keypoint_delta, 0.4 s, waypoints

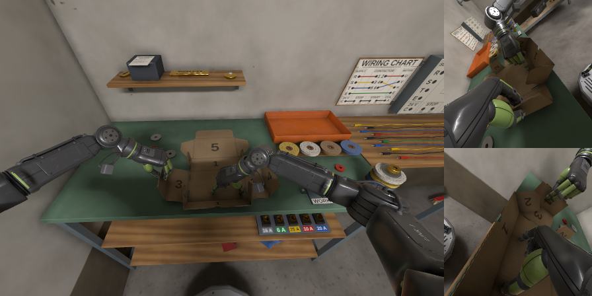R 17 580 356, -1 100 0, -100 -1 2, 66, tips 17 -9 123, 15 99 125, 6 44 75, -10 40 66, -21 39 60. L -217 510 382, 6 100 1, -99 7 -15, 0, tips 15 -39 124, 24 -51 125, 9 -53 125, -10 -41 58, -21 -41 53. Base. Camera 595, 0 69 72, 100 0 0

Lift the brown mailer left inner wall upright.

R498517497494497498524503496t501502501i502493502m500500500r500500500l501500500 L584467509435490490434501490t502481492i498508496m497511494r499499499l500499498 B500500500
